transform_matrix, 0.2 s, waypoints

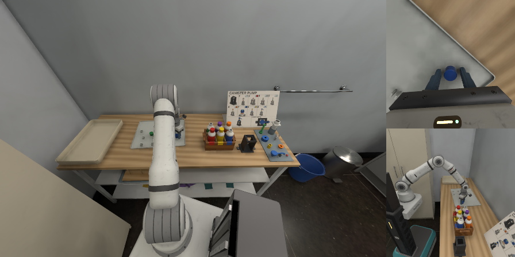R 286 -558 18, 0 0 -100, -92 39 0, 47. Base. Head -72 43. Camera -51 71 750, 22 -70 -68, -95 -31 0
matrix: -0.393 -0.920 0.002 0.286 -0.920 0.393 0.004 -0.558 -0.004 0.000 -1.000 0.018; gripper: 0.047
base: 0.000 0.000 0.000
head: -1.258 0.751

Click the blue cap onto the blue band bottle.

matrix: -0.393 -0.919 0.002 0.286 -0.919 0.393 0.003 -0.558 -0.003 -0.001 -1.000 0.018
